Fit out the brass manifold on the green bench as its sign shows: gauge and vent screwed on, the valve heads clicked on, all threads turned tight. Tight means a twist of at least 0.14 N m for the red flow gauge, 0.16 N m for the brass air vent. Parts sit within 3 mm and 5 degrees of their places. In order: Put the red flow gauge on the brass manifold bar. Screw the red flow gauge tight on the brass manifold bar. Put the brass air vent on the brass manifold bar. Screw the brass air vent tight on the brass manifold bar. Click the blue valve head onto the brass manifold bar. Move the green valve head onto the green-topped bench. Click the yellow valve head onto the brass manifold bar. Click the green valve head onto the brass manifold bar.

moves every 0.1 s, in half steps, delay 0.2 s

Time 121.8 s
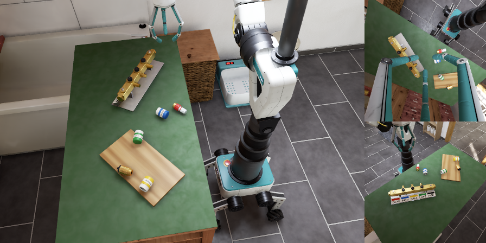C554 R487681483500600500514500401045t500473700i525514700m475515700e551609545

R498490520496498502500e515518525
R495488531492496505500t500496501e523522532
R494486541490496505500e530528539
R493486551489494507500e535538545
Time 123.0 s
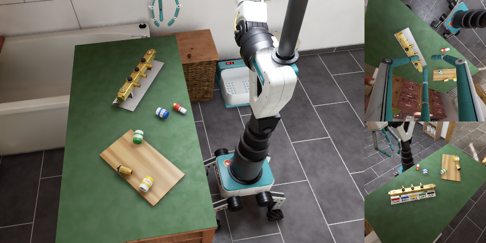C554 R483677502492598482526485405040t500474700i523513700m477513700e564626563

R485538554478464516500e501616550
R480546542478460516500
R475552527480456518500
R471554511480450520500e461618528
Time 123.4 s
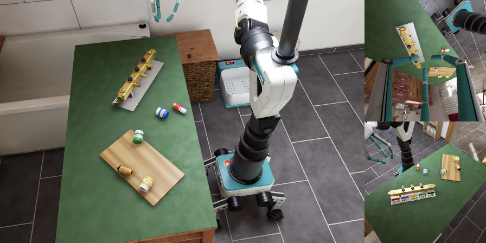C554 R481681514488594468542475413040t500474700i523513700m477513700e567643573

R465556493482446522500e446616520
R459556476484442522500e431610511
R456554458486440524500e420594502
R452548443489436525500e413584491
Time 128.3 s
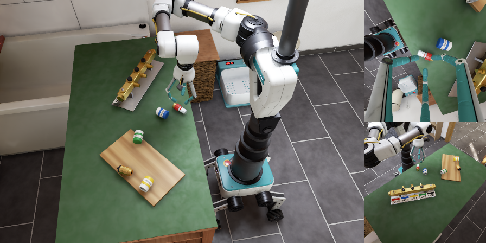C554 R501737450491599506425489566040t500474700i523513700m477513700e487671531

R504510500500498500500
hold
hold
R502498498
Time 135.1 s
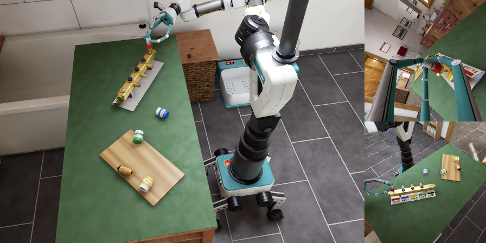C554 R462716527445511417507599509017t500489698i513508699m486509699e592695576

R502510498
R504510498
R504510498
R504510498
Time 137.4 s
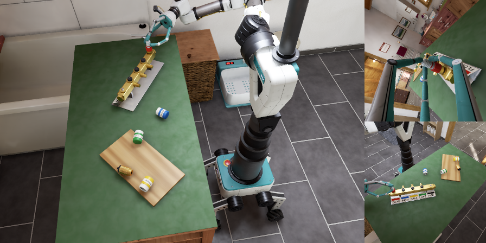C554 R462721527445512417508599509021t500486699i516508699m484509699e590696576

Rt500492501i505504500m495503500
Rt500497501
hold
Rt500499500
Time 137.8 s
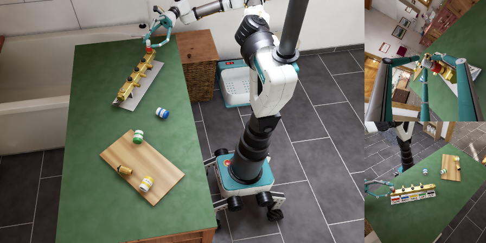C554 R462721527445512417508599509039t500475699i523513699m477513699e590696576

R502492498506500501500
R502484496514498501500
R502474496538494502500
R501466492566488501500
R499466488593478501500
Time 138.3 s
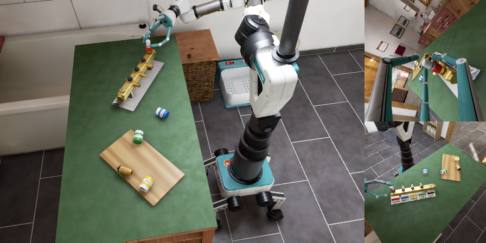C554 R462720527446516417508599513042t500473699i523514699m476514699e591695576

R496474484608468499500e433430517
R492486485616458496500e401442516
R488498485618450492500e368456511
R487506487613444485500e333466501
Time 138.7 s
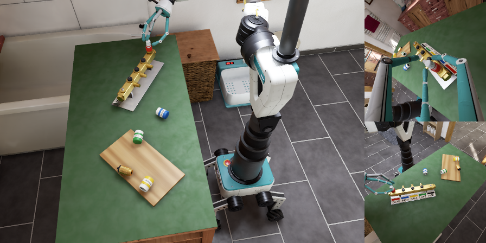C554 R462718525456555429502579561042t500473699i523514699m476514699e586684578

R484516485608438477500
R484524485600436472500
R488536485589434467500
R493532487568422475500
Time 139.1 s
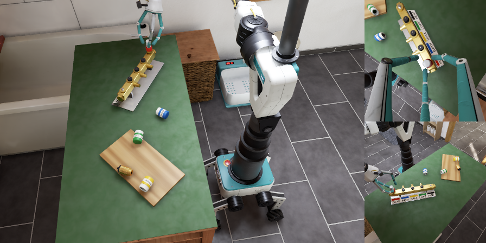C554 R462723525481592467479529593042t500473699i523514699m476514699e561678579

R499518492541402488500
R504506498518386496500
R506498499506378499500
R504498500502386500500
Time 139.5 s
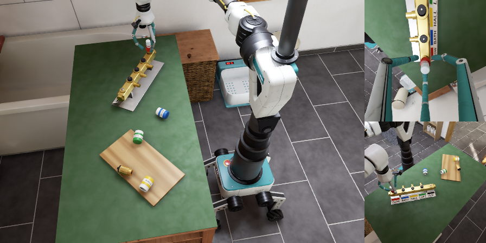C554 R461728526500600499438501579042t500473699i523514699m476514699e536676573

R502498498500400500500
R502498498500422500500
R502498498500446500500
R502498498500466500500
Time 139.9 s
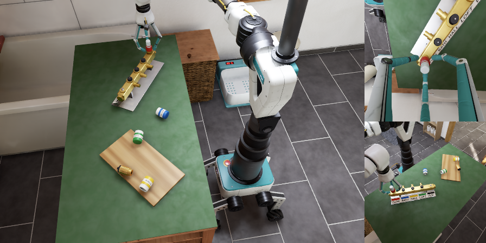C554 R462729526500600500406500533042t500473699i523514699m476514699e534677573

hold
hold
hold
hold
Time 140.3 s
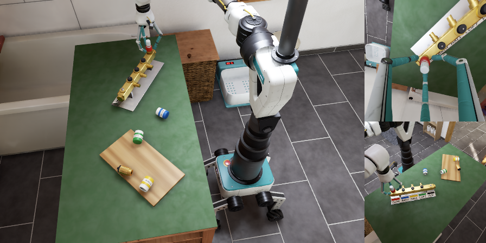C554 R461729526500600500400500508042t500473699i523514699m476514699e534677573

R504498500502500500500t500503500i498499500m503498500
R504498502t500505500i496498500m504498500
Rt500505500m504498500
R502498500500502500500t500505500i496498500m504498500
R502498498500512500500t500505500i497498500m504498500
R502498498500526500500t500505500i497498500m504498500e504494504
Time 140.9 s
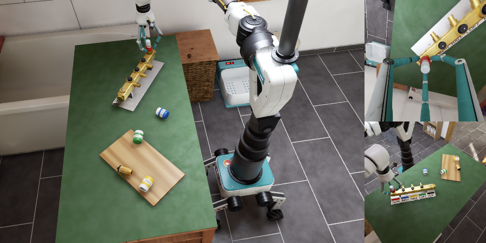C554 R462729527500600500400500507034t500478699i520512699m480512699e534677573

R502496498500548502500t500500499i496498500m504498500
R502496498500568502500t500502499i498499499m502498499
R502498498500596502500t500507498i492496498m507495498
R502498498500616500500t500512497i487494496m511492496
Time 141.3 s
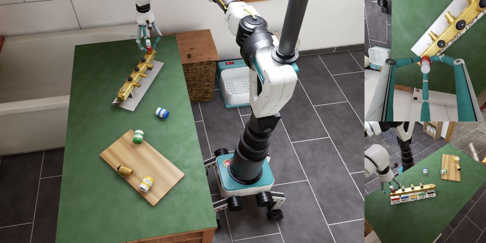C554 R462729527500600500402500520028t500480700i518510700m483511700e535676573

R502498498500632500500t500512496i486494495m513491495
R502498498500638502500
R502496498502640502500t500511497
R502496500502640502500
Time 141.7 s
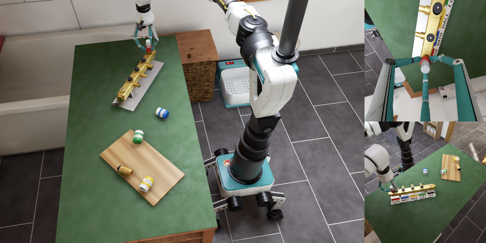C554 R462729527500600500431500572025t500482699i517509699m484510699e535676573

R502496500500640502500m512491495
R502496500500640502500e504496504
R504496500500640502500
R504496498500640502500
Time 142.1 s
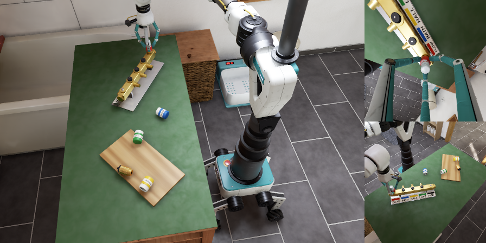C554 R462729526500600501503499600025t500481699i517509699m484509699e534677573

R504498498500640502500
R502496498500464500500
hold
hold
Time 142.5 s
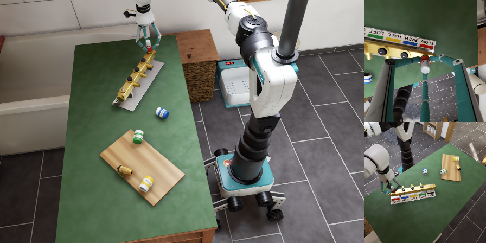C554 R462729526500600501574500567025t500481699i517509699m484509699e535676573

hold
R504496500i489492496m515493495
R504496500500500500500t500508498i494494498m510496497
R504496500500516500500
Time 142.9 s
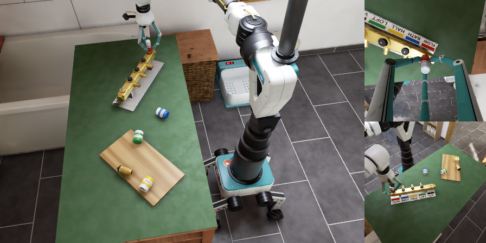C554 R462729526500600501547500588025t500481699i516511699m483508699e535676573

R504496500500534500500t500509497i492493497m512495496
R502498498500554500500t500511497i490493496m513494495
R502498498502578502500t500512497i488493496m514492495
R502498498502604502500i487494496m513491495
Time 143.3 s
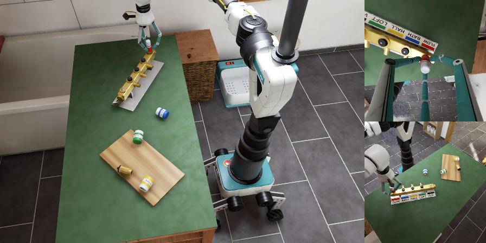C554 R462729526500600500552500585026t500481699i517509699m483509699e535676573

R502496500500624502500t500511497
R502496500500634502500
R504496500500638502500e502496502
R504498500500638500500
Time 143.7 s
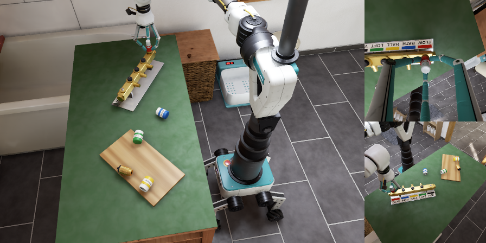C554 R462729526500600501588500547025t500482699i517509699m484510699e534677573

R504498500500638500500
R504498500500638500500
R504496498500638502500
R504498498500638502500
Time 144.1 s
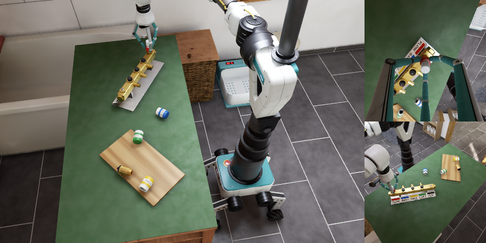C554 R462729527500600501596500471025t500481699i517509699m484509699e535676573

R504498498500638502500
R504498498500640500500
R504496498500640500500e500496502
R504496498500638500500
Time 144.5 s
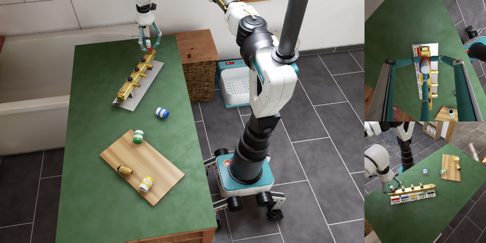C554 R462729527500600501547501412025t500482699i517509699m484510699e535677573

R502496498500638502500
R504498498500638502500i487495496m513490495
R504498498500620502500
R502496498500578500500
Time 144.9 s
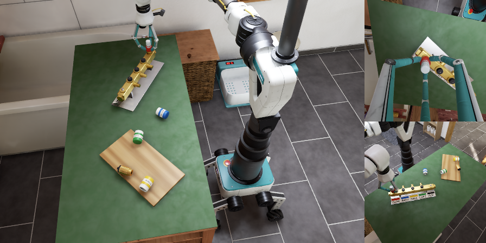C554 R462729527500600501470501405025t500482699i517509699m484510699e535676573

R502496498500538500500
hold
hold
hold
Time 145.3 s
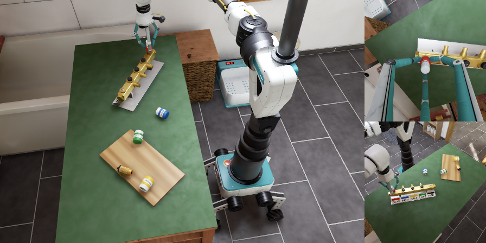C554 R462729527500600501426501433025t500482699i516510699m484509699e534677573

R502496498500496500500t500509497i490495496m510492496
R502496498500490500500t500503499i496498499m504497499
R502498498500474500500t500499500i501500500m499500500
R502498498500454500500t500499500i501501500m499501500
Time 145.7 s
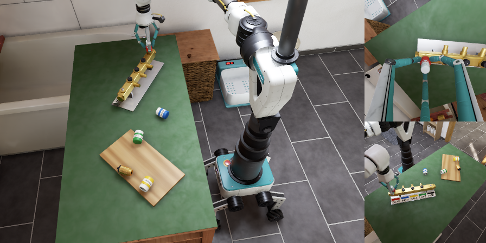C554 R462729527500600501426501433025t500482699i517510699m483509699e534677573

R502498498500420500500t500498500i502501500m499501500
R502498498500390500500t500498500i502501500m499502500
R504496498500370500500t500497500i503501500m498502500e502494502
R504496498500362500500t500497500
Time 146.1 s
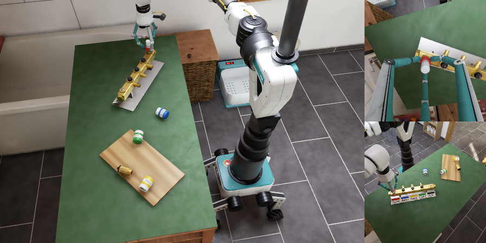C554 R462729527500600500449500414030t500479699i518511699m482510699e534677573

R504496498500360500500m498501500
R502498498500358500500
R502498498502358498500
R502498498502358498500
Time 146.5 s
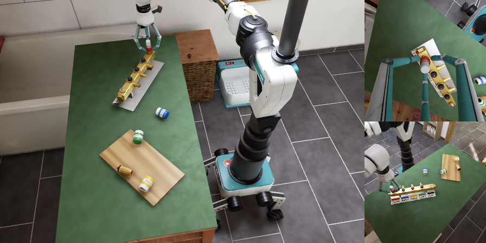C554 R462729526500600500515500401035t500476699i521512699m479512699e535676573

R502496498500358500500
R502496498500358500500
R504498500500358500500
R504498498500358500500
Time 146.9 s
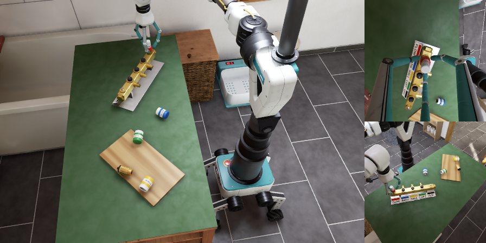C554 R462729526500600501587500451036t500476699i521512699m479512699e534676573

R504498498500358498500e504496504
R502496498500358498500
R502496498500358500500
R502496498500358500500
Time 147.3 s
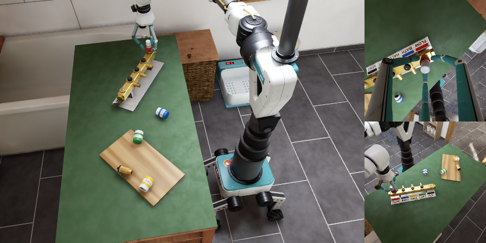C554 R462729527500600501595500530036t500476699i521512699m479512699e535677573

R502498498500358500500
R502496498500358500500
R502498498500358498500
R504498498500358498500
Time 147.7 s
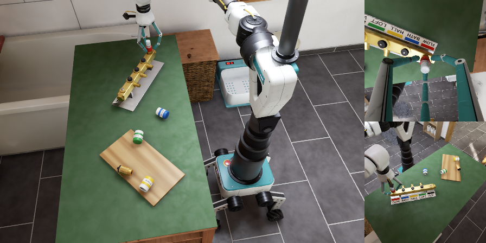C554 R462729527500600501553500585036t500476699i521512699m479512699e535676573

R504498498500358498500
R504496498500358500500e502496502
R502496498500358500500
R502496500500360500500
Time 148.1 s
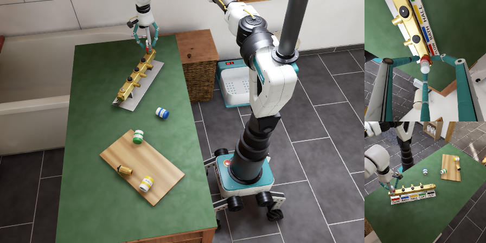C554 R462729526500600500465500594036t500476699i521512699m479512699e534677573

R502498500500360500500
R502498498500358498500
R504498498500358498500
R502496498500366498500
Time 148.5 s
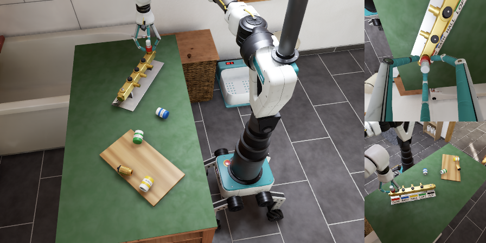C554 R462729527500600500408500540036t500476699i521512699m479512699e535677573

R502496498500404500500
R502496498500446500500
hold
R504498498
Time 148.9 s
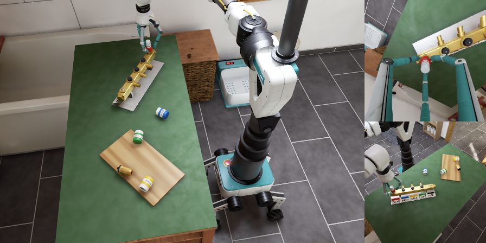C554 R462729527500600500404500473036t500476699i521512699m479512699e534677573

hold
hold
R502496498500502500500t500505500i496498500m504498500
R502496498500504500500
R502496498500510500500i496498500m504498500
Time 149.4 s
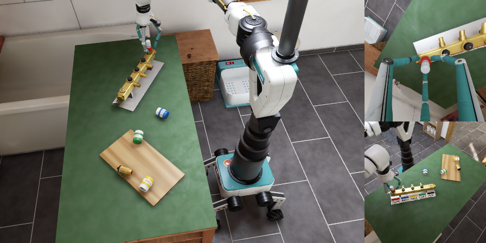C554 R462729527500600500405500468036t500476699i521512699m479512699e534677573

R502498498502516502500t500505500i496497500m504498500
R502498498502526502500t500499500i501500500m501500500
R502498498500540502500t500504499i495497498m505497498
R502498498500560500500t500508497i489495496m510493496e504494504
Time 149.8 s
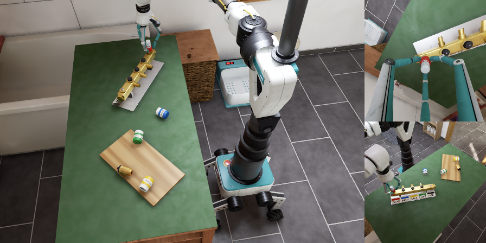C554 R462729527500600500404500472028t500480700i518510700m482510700e534677573

R504498498500580500500t500510497i487494496m511492496
R504496498500602500500t500508497i490496497m508493497
R502496498500618502500t500507498
R502496498500630502500
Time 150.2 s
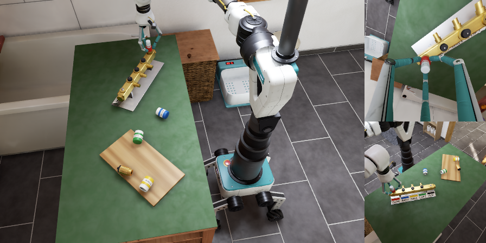C554 R462729527500600501400500502026t500481699i517509699m484510699e534676573

R502496498500634502500
R502498498500636502500
R502498498500636502500
R502496498500638502500
